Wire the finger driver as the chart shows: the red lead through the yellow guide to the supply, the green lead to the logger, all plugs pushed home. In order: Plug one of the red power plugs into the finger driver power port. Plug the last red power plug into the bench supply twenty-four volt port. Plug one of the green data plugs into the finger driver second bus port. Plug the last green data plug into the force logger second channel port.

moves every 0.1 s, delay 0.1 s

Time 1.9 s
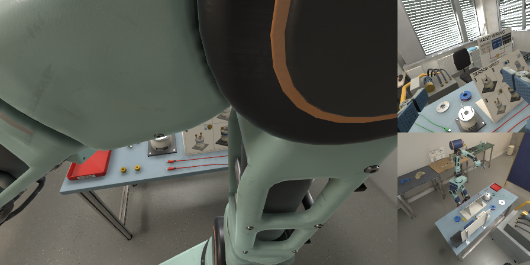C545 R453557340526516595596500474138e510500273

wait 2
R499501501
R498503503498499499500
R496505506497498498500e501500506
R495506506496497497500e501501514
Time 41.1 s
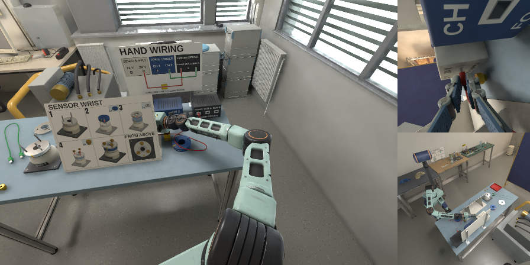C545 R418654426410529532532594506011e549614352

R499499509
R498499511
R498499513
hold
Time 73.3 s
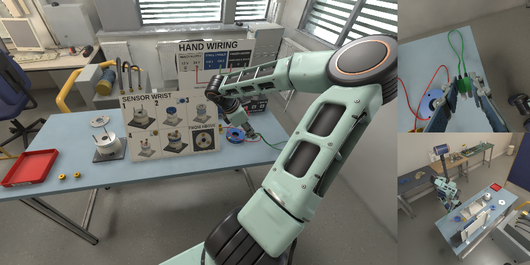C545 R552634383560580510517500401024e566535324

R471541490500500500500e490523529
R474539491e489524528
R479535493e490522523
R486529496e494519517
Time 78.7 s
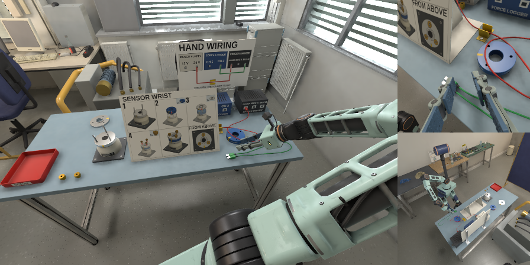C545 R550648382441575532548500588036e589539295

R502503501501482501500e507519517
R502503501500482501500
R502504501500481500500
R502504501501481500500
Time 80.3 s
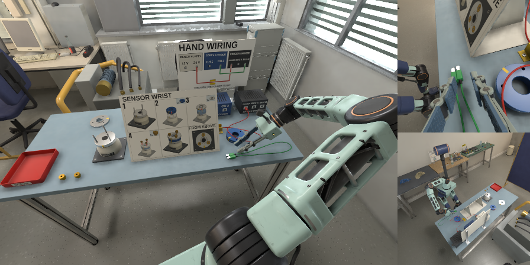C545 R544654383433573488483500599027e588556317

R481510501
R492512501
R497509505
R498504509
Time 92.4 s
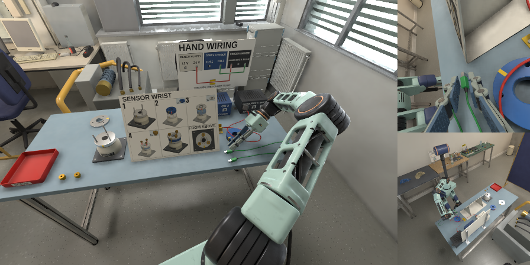C545 R541658388433565464496545589018e576570337

R500507499
R500505497
R500505495
R500505494
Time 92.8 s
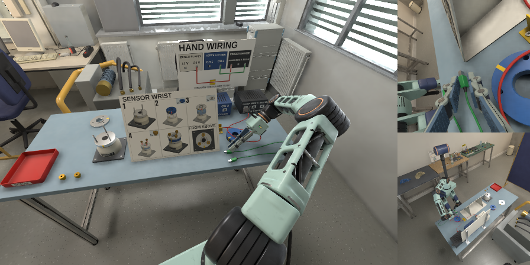C545 R541659387432564464497546589019e577571337

R500505494502500499500
R499504494507500499500
R500503493511500500500
R500503492514500500500e517482475
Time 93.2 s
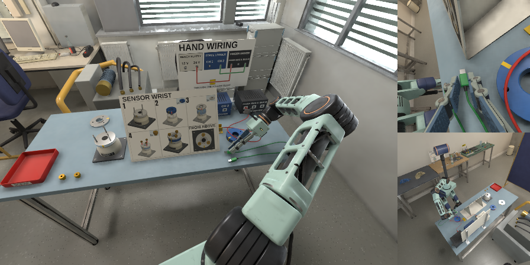C545 R541660385432567469497540592018e580565332

R500503492516500500500
R501503492516500500500
R501503493516500500500
R501504493516500500500
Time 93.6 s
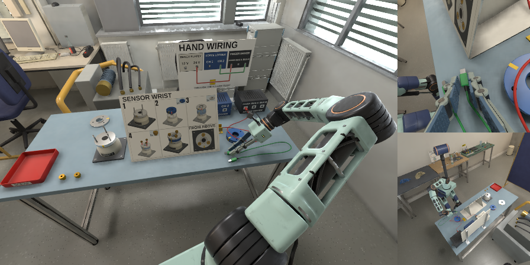C545 R541660382432572486497517598018e587558320

R501504493514499500500
R501503495508499499500
hold
hold
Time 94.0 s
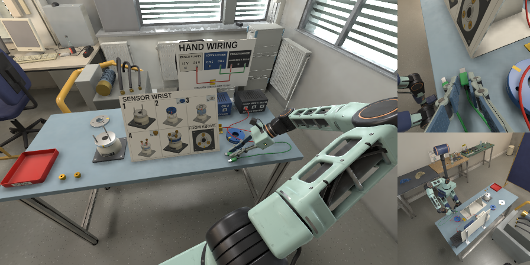C545 R541661380432573498497500600018e590556313

R500502500500500500500
hold
hold
R500502499500499500482
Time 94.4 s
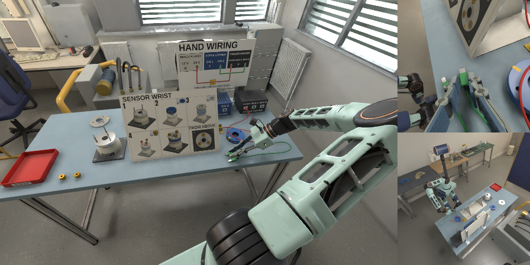C545 R541661380431573498497500600018e591556313

hold
hold
hold
hold
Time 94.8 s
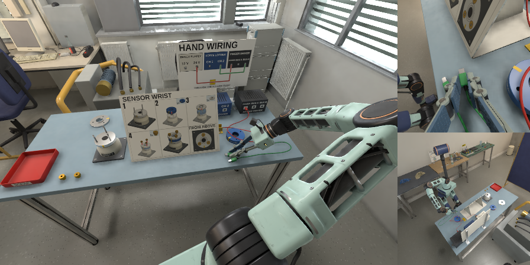C545 R541661380431573498497500600015e591556313

hold
R501501500
R501494500
R501485500
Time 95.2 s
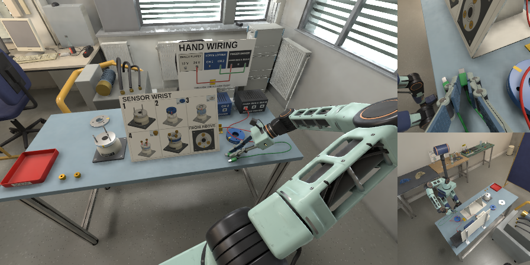C545 R541661380431573498497500600015e591555312

R501472501500501500500e496483491
R504464502500503500500e496479487
R513459506500507500500e496477483
R522461511500512501500
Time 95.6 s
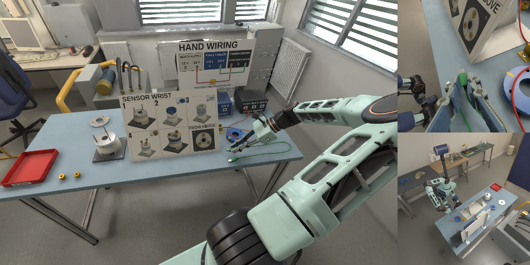C545 R543648381432573500500500600015e588546307

R527467517500515501500
R531474522500517501500
R532481526500518501500
R533484529500519500500e501498495
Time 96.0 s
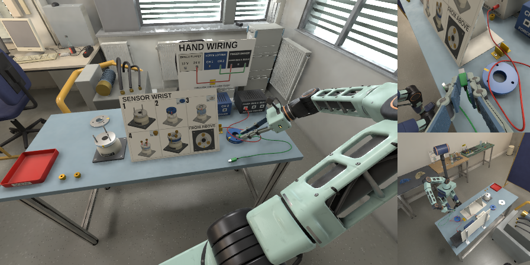C545 R555635389433573516524500597015e587541302

R532488531500519500500
R531492532500519500500
R532496535500519500500
R532499536500519500500
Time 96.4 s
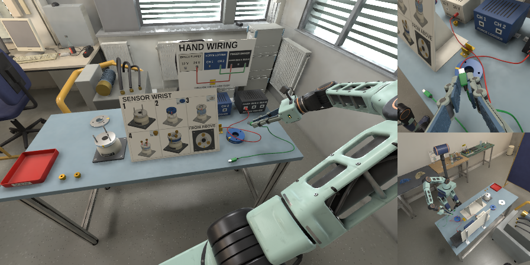C545 R569630402440573534550501587015e587542304

R532502537501519500500
R530505536501519499500e501510511
R529508536500519499500
R528511536500519500500
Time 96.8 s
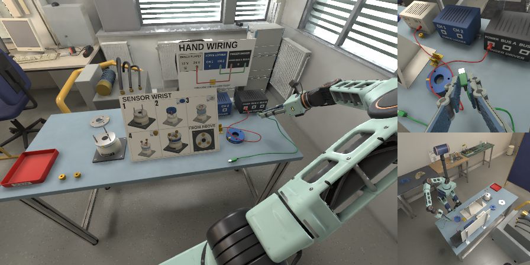C545 R582631418452573549572501570015e587547310

R527516536500519500500
R526519536501519499500
R522523536501520499500
R517525536500520499500
